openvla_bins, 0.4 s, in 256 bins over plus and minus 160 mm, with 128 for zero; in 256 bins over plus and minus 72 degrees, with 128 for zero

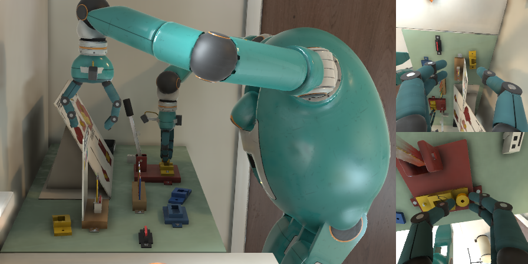R -102 75 1944, -4 97 22, 3 -22 98, 25, tips 0 -22 145, 12 20 147, -12 20 147. L -233 -24 1343, -6 97 23, -99 -3 -14, 56, tips 0 37 145, 12 -36 146, -12 -36 146. Base. Camera 566, 5 -97 -22

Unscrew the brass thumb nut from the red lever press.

128 127 129 129 127 128 30 128 132 128 128 124 128 128 124 128 128 128 128 128 128 128 115 128 128 128 128 128 128 128 128 128 128 128 128
